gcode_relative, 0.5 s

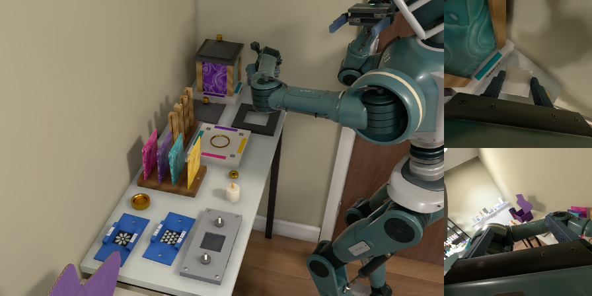R 219 77 441, 0 100 -7, 97 -1 -25, 110. L 615 -72 59, 46 -39 -80, -62 -78 2, 54. Base. Camera -253 1165 974, 50 -59 -63, -76 -65 0

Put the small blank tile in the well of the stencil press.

T2 G91 G1 X-33.5 Y60.4 Z50.4 A0.3 B0.1 C5.9 S44.0
